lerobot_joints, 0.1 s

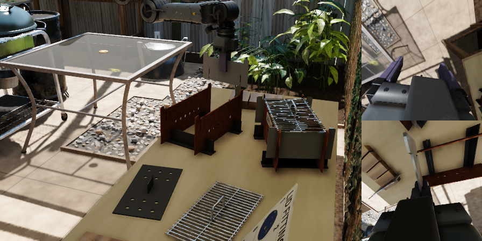R joints 0 2 69 98 9 -100 -10, 170 -630 226, 1 0 -100, -93 -37 -1, 7. L joints 7 -2 -18 99 0 -107 18, 450 111 276, 0 0 -100, 0 -100 0, 94. Torso joints 678. Base. Camera -711 -1831 661, 46 79 -40, 87 -50 0
{"right_j1.pos": -0.1, "right_j2.pos": 2.2, "right_j3.pos": 69.1, "right_j4.pos": 97.8, "right_j5.pos": 9.4, "right_j6.pos": -99.6, "right_j7.pos": -10.2, "right_grip.pos": 8, "left_j1.pos": 7.4, "left_j2.pos": -2.4, "left_j3.pos": -18.2, "left_j4.pos": 99.2, "left_j5.pos": 0.3, "left_j6.pos": -107.0, "left_j7.pos": 18.1, "left_grip.pos": 100, "t1.pos": 678.4, "forward.pos": 0.0, "left.pos": 0.0, "turn_left.pos": 0.0}

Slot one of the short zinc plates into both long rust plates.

{"right_j1.pos": 0.0, "right_j2.pos": 2.6, "right_j3.pos": 70.9, "right_j4.pos": 96.6, "right_j5.pos": 7.6, "right_j6.pos": -99.1, "right_j7.pos": -13.7, "right_grip.pos": 0, "left_j1.pos": 7.5, "left_j2.pos": -2.4, "left_j3.pos": -18.3, "left_j4.pos": 99.1, "left_j5.pos": 0.3, "left_j6.pos": -106.9, "left_j7.pos": 18.1, "left_grip.pos": 100, "t1.pos": 678.5, "forward.pos": -0.2, "left.pos": -0.1, "turn_left.pos": 0.0}
